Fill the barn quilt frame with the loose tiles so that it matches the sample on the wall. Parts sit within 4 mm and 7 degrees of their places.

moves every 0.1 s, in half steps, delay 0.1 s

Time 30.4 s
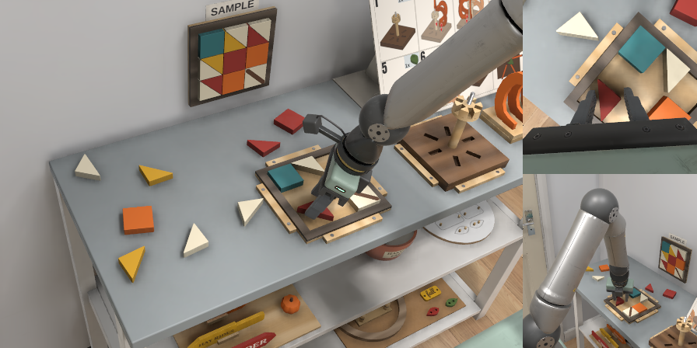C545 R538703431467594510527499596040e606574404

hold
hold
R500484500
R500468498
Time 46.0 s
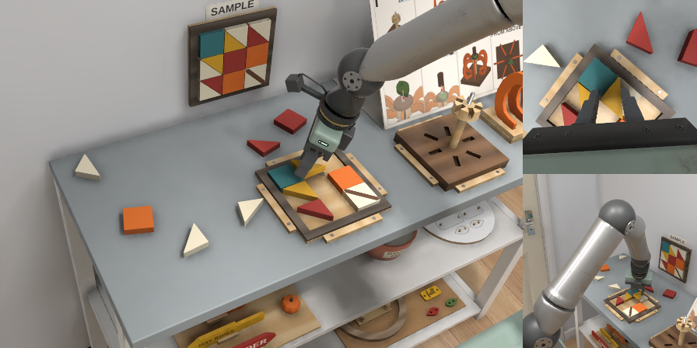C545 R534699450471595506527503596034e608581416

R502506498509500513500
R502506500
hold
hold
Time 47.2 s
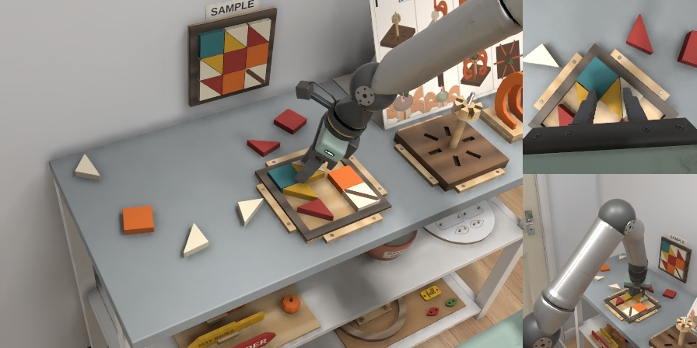C545 R534701450464593510527500596040e610580415

R494466497500498500500
R483468494500496500522
R460478484500494500500
R437490473500488500500
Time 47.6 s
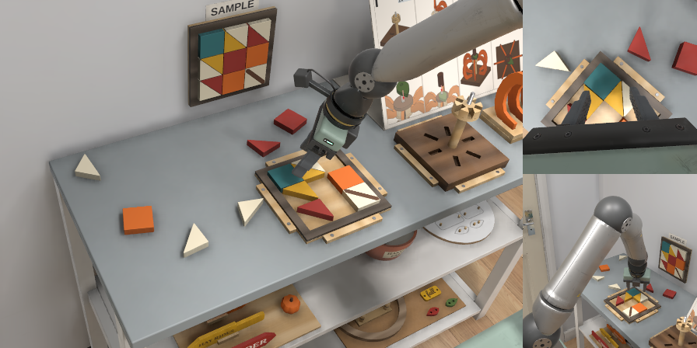C545 R532694449464593510525500597062e612578412

R416498465500484498500
R405498460500482498500
R399500457500482500500
R399500459500482502500
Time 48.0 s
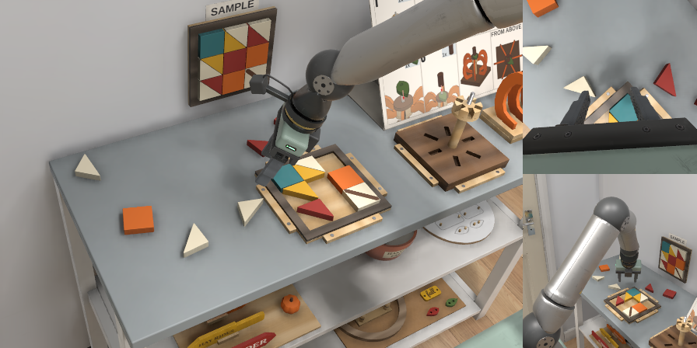C545 R513693441464593505513500599062e602581413

R401500458500480500500
R401500456500480500500
R399502457500482500500
R401504458500482500500
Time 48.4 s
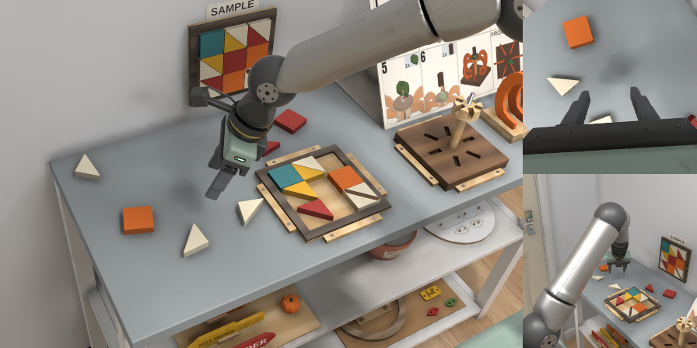C545 R491693431463593499499500600062e588589413

R403510460500482500500
R407516462500482502500
R420520466500484502500e446558500
R439520474500488502500e456550499
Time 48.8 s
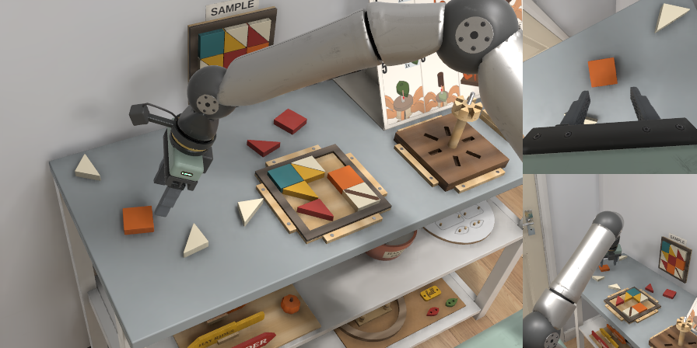C545 R468696422464593494483500599062e570604413

R462516484e472532497
R483510492500498500500
R494504499
R498502500
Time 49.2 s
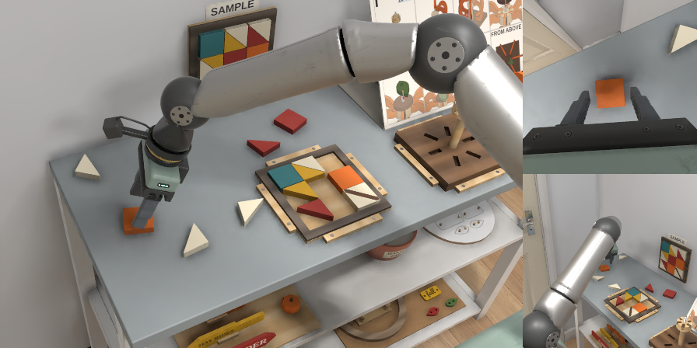C545 R463699419464593492481501598062e566609412

hold
hold
R498514500
R496526498500500502500
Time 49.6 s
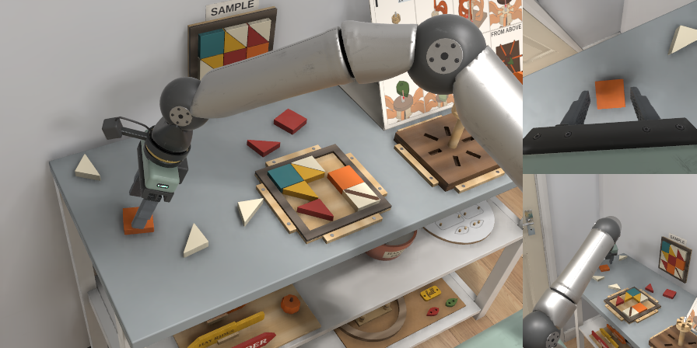C545 R462699419464593493481500598062e566609412

R496526498
R498516500
hold
hold
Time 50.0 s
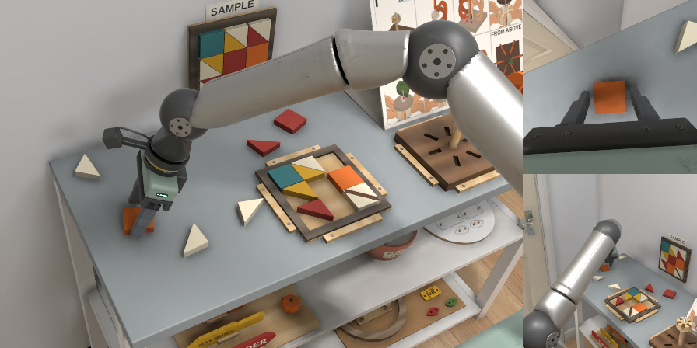C545 R462704419463593493481500598062e565611412

R500500498
hold
hold
hold
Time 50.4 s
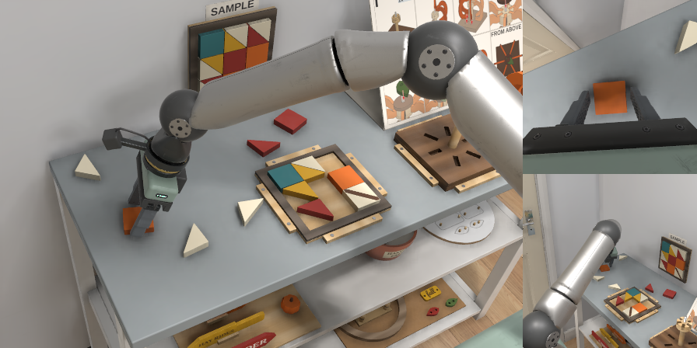C545 R462704419463593493481500598062e565611412

R500500500500498500483
hold
hold
hold
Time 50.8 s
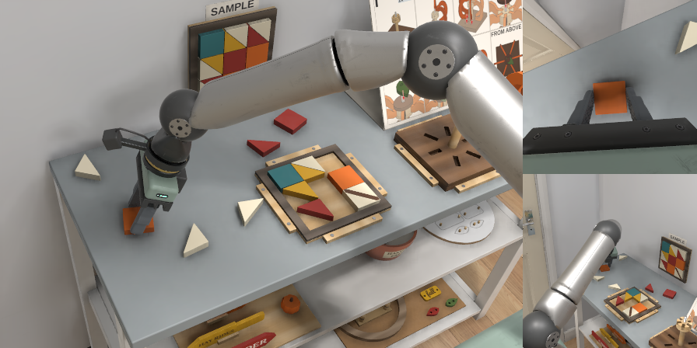C545 R462704419463593492480500598049e565612413

R500490500500500500494
R500474500
R504460502
R508454503
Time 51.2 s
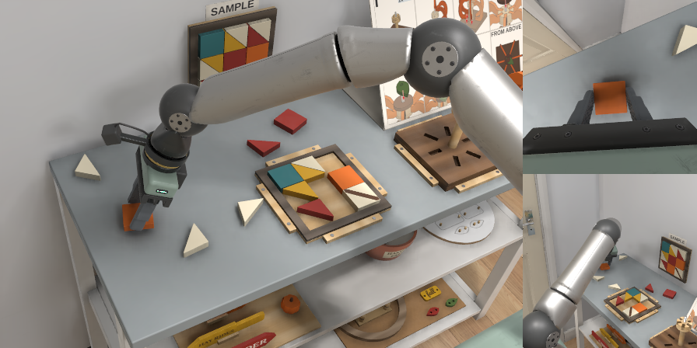C545 R462700419463593492480500598049e565610412

R525460503500498500500
R549478507498494500500
R570490511496492502500
R584498513494492503500
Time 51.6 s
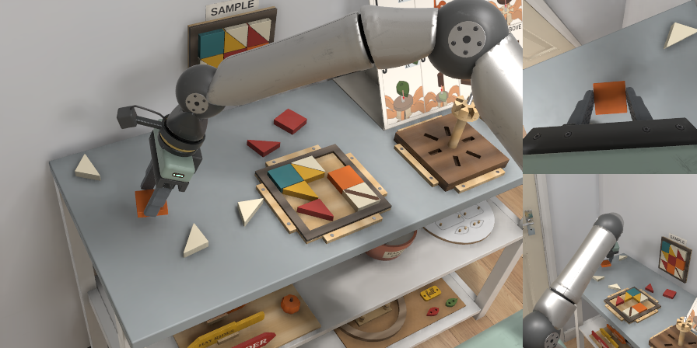C545 R472693421463592490476501597049e575601415

R590500512494490503500
R592500514494490503500
R592500512494490501500
R594500512494490501500
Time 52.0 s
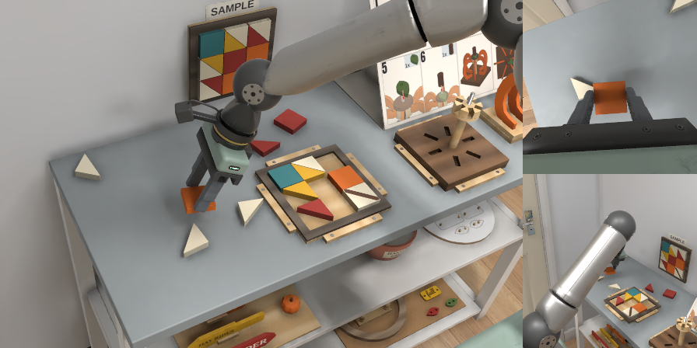C545 R489693423462591485471504596049e588596420

R592500514494490503500
R592500514494490503500
R592500514494490501500
R592500514494490501500e585500523
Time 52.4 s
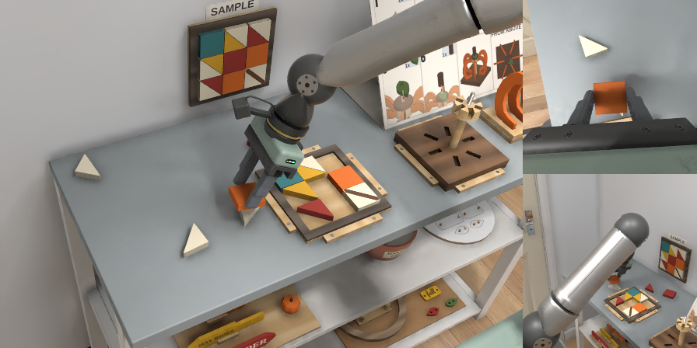C545 R512693427462590478462507592049e610591427

R592502514494490501500e587502521
R592502514494490503500
R590502512494490503500
R590506512494490501500
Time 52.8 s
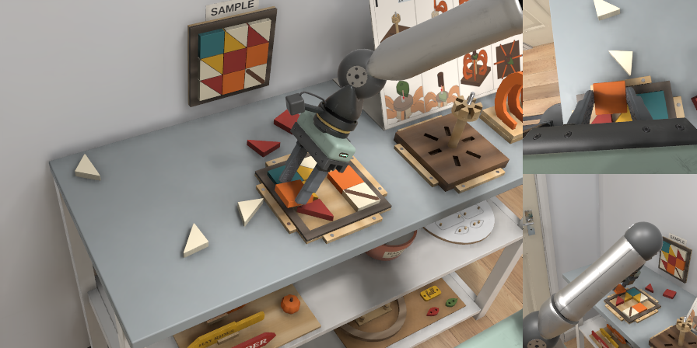C545 R533693430462588472456510589049e628592431

R580508511496490500500
R565508509496492500500
R545508505
R525506505498498500500
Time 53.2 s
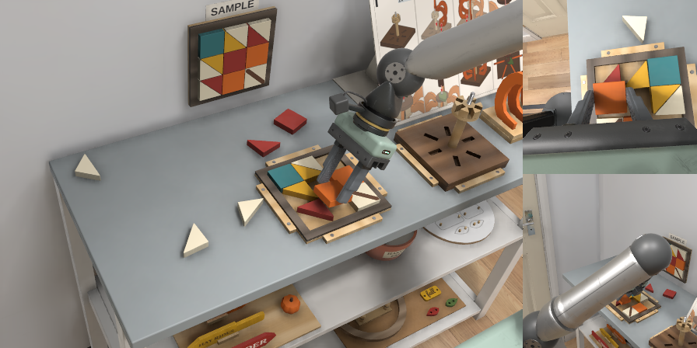C545 R546695432463587467451512586049e639593431

R510504503
hold
hold
hold
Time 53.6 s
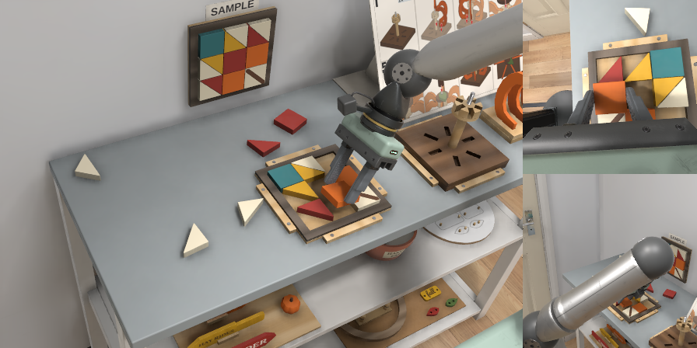C545 R548696433463587467450512586049e642594432

hold
R500502498
R500506498
R498510498
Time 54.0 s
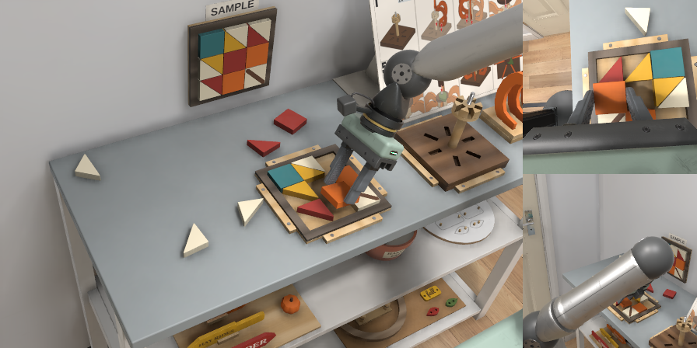C545 R548696432463587467450512586049e642594432

R498510498
R502508500
R504504504
R504504504504502500500
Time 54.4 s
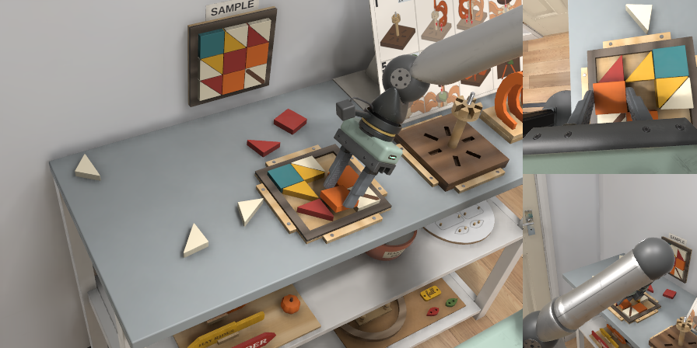C545 R549698432463587466450512586049e641595433

R502506500514500497500
R500508498519500494500
R498510496519500494500
R498510498517500494500
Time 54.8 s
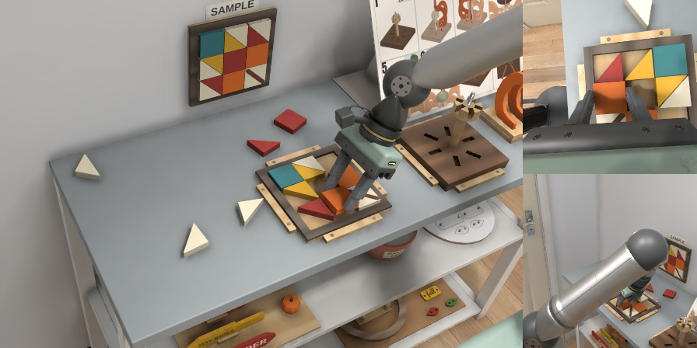C545 R549699432465591476451505587049e638590429

R500510498
R500508498504500500500
R502508500
R500506498
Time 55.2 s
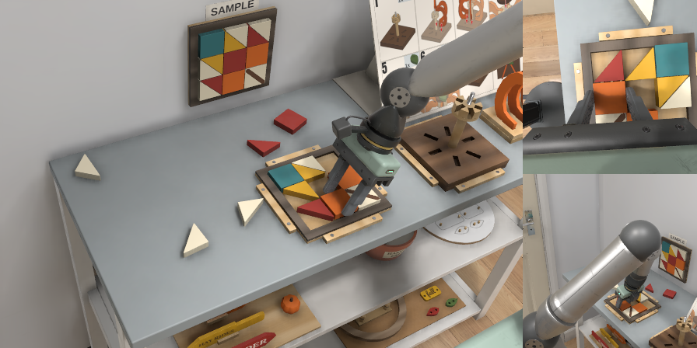C545 R549702432467593482451500587049e633587426

R500504498
R500502500500500500510
R502500500500500500506
hold
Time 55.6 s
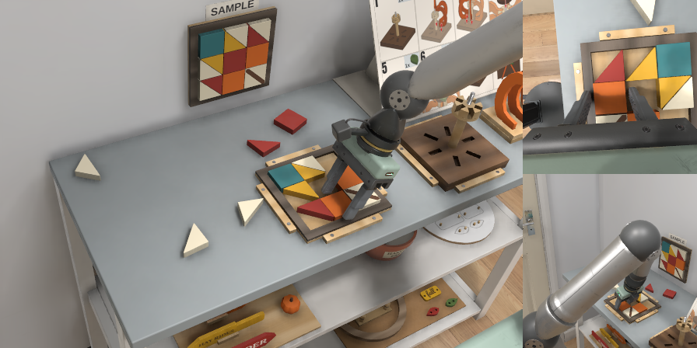C545 R549702432467593482451500587059e633587426

R500500500
hold
hold
hold
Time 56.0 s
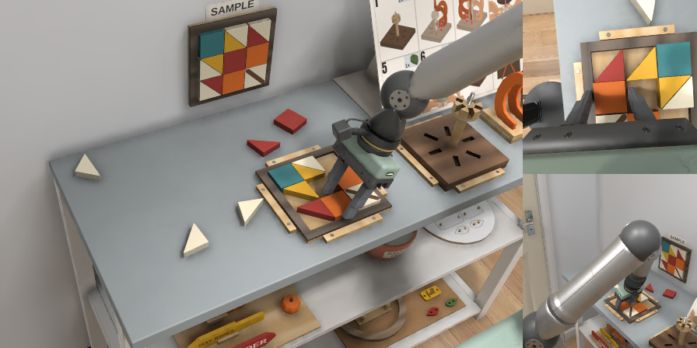C545 R549702432467593482451500587055e633587426

R500486500
R498470500
R494460499
R486460498500502498505
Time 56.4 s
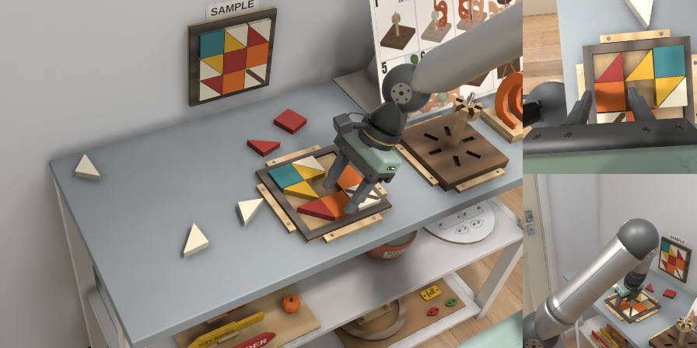C545 R548698432467593482451500587055e634585425

R465472496500506498500
R445488492500510498500
R426498490502512496500
R418498489502512496500
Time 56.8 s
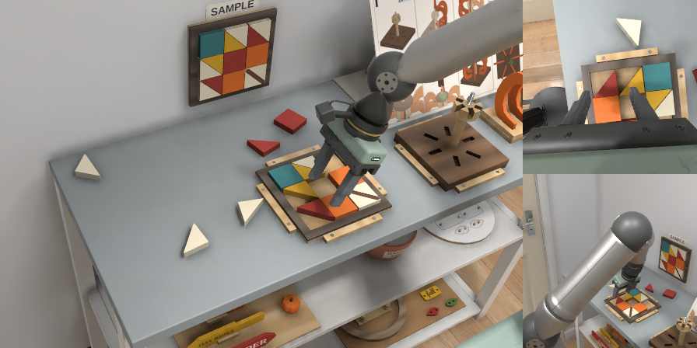C545 R539693430468593484456500590060e629583422

R414500487502512498500
R414504489502514498500
R414510489502514496500
R418514489502514496500
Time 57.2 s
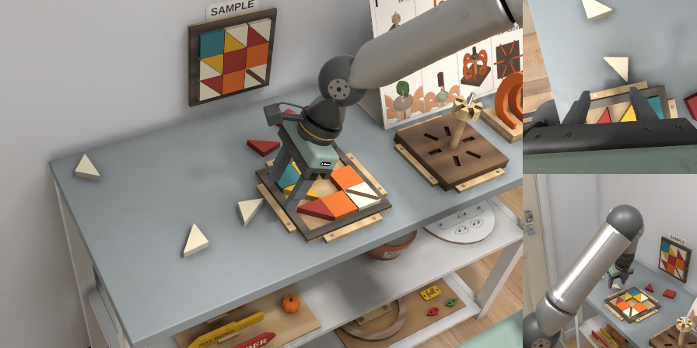C545 R520694427469594488465501594060e612584420

R432518489502512498500
R447518492502508500500
R468514497502504500500
R486510500502502500500
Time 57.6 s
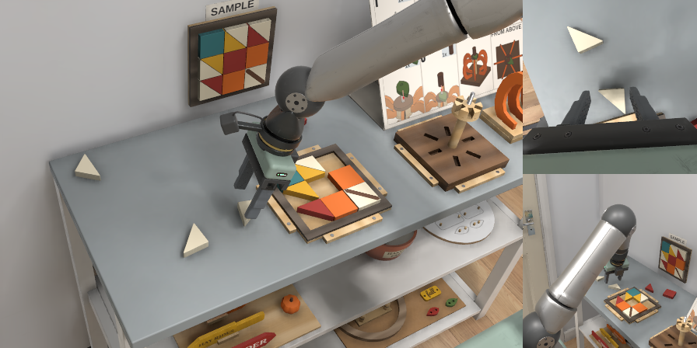C545 R507698425470595491472501596060e597588418

R496504500
hold
hold
hold
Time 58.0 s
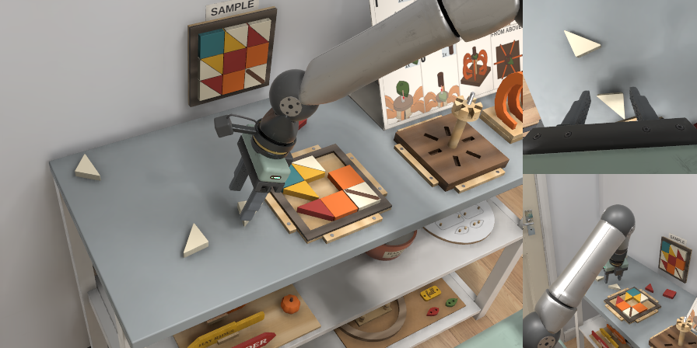C545 R506698425470595492473500596060e595589418

R498514498
R496526496
R498526496
R500518500
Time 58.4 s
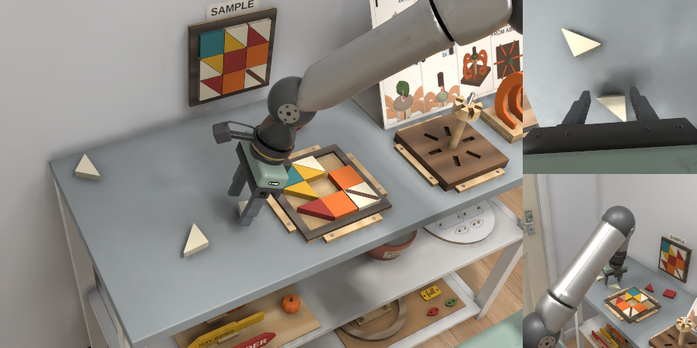C545 R505702425470595491472500596060e593590418

R500510500
hold
hold
hold
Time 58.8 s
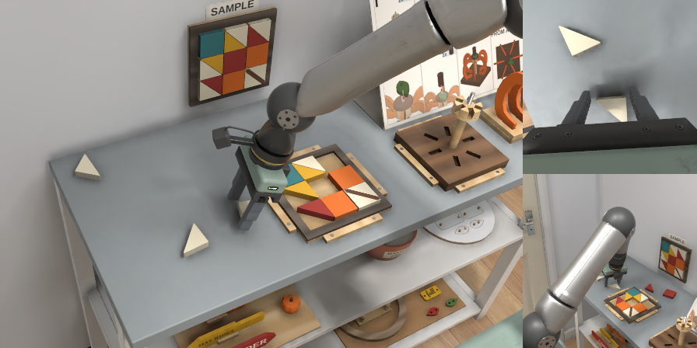C545 R505704425470595492472500596060e592591419

R500500500498500500483
hold
hold
hold
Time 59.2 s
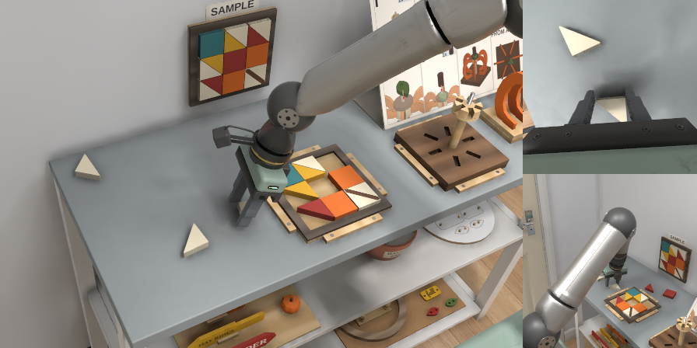C545 R505704425470595491473501596047e593591419

R500498500
R500486500500500500494
R500470502500502500500
R505462506500504500500
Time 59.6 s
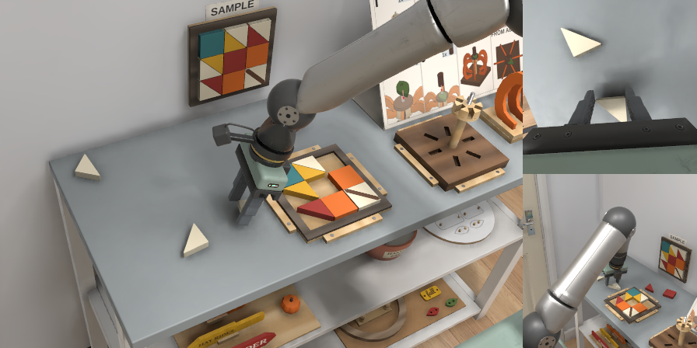C545 R505702425470595491473501596047e593591419

R511460511500510500500
R527474525500524500500
R541488544500540500500
R555496558500554500500
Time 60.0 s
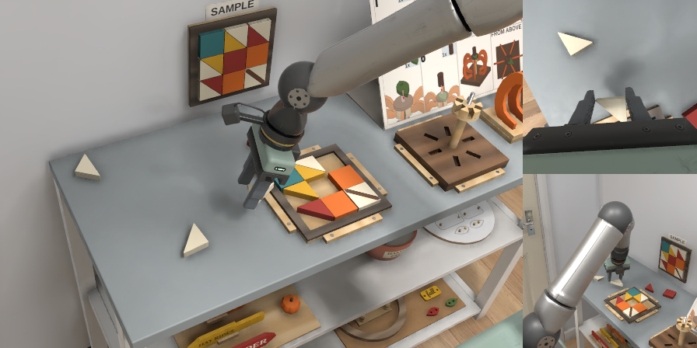C545 R511695431469595497491501600047e598584415

R563500564500560498500
R565500565500562498500
R566500567500562500500
R566500567500564500500
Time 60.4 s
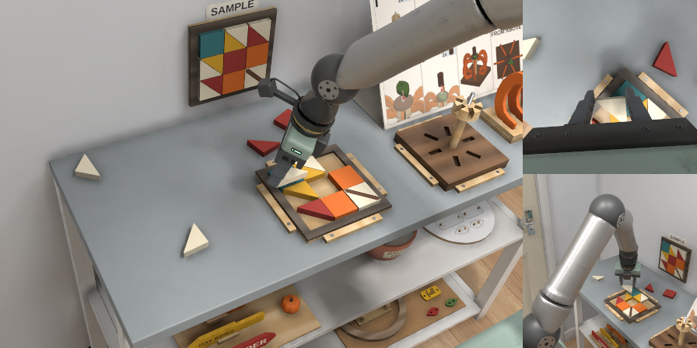C545 R525695445471595511537501593047e601578408

R568504567500564498500
R566506567502562498500
R561506564502558498500
R552508553500550500500
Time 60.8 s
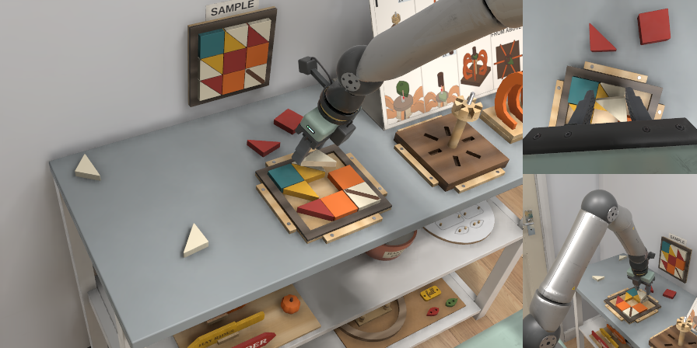C545 R537696458478595522572501570047e600576405

R541510542500538500500e492504503
R525508525500524500500e494504505
R511504513500512498500e494502501
Re496502498
